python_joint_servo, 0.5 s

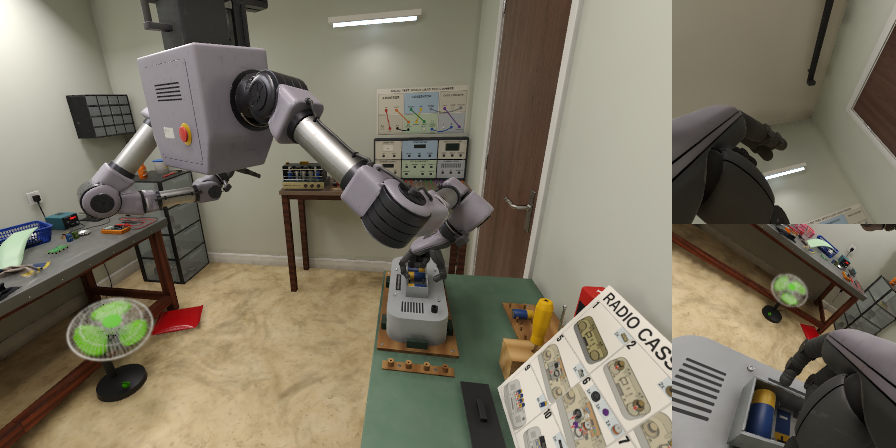R joints -11 57 102 93 -91 -97, 301 -432 129, -1 1 -100, -28 96 1, 38, tips 15 11 115, 24 85 118, 5 43 70, -12 41 61, -27 39 56. L joints -52 10 140 10 30 0, 311 269 381, 98 -14 -16, -17 -4 -98, 96, tips 15 12 123, 26 -105 124, 5 -106 125, -16 -106 122, -40 -102 103. Torso joints 587. Base. Camera -431 -802 590, 69 63 -35, 67 -74 -4
right.servo_j([-0.192, 0.996, 1.788, 1.626, -1.581, -1.685])
right.gripper.move(0.038)
right.move_thumb(0.015, 0.011, 0.115)
right.move_index(0.024, 0.085, 0.118)
right.move_middle(0.005, 0.043, 0.070)
right.move_ring(-0.012, 0.041, 0.061)
right.move_little(-0.027, 0.039, 0.056)
left.servo_j([-0.907, 0.175, 2.444, 0.175, 0.521, 0.000])
left.gripper.move(0.096)
left.move_thumb(0.015, 0.012, 0.123)
left.move_index(0.026, -0.105, 0.124)
left.move_middle(0.005, -0.106, 0.125)
left.move_ring(-0.016, -0.106, 0.122)
left.move_little(-0.040, -0.102, 0.103)
torso.move(0.587)
base.move(0.000, 0.000, 0.000)

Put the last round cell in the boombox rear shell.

right.servo_j([-0.313, 1.225, 1.757, 1.854, -1.219, -1.505])
right.gripper.move(0.037)
right.move_thumb(0.016, 0.011, 0.114)
right.move_index(0.024, 0.083, 0.116)
right.move_middle(0.005, 0.043, 0.074)
right.move_ring(-0.011, 0.040, 0.066)
right.move_little(-0.027, 0.038, 0.059)
left.servo_j([-0.907, 0.176, 2.445, 0.178, 0.521, -0.003])
